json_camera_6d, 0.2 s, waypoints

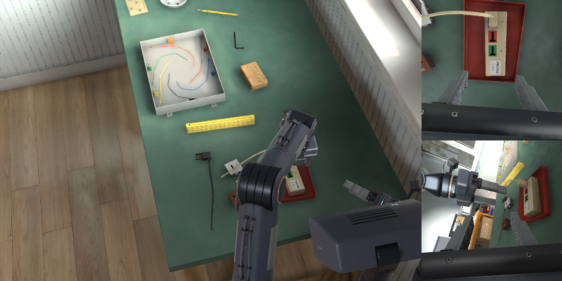R 386 130 1567, -74 -42 53, 43 30 85, 55. L 244 69 1678, 5 49 87, 99 -14 2, 70. Camera 1533, -6 -60 -80
{"right": {"position": [0.386, 0.130, 1.567], "rotation": [0.519, -0.854, 0.042, 0.431, 0.304, 0.850], "gripper": 0.055}, "left": {"position": [0.244, 0.069, 1.678], "rotation": [-0.127, -0.863, 0.488, 0.991, -0.135, 0.019], "gripper": 0.070}}

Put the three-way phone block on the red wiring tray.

{"done": true}
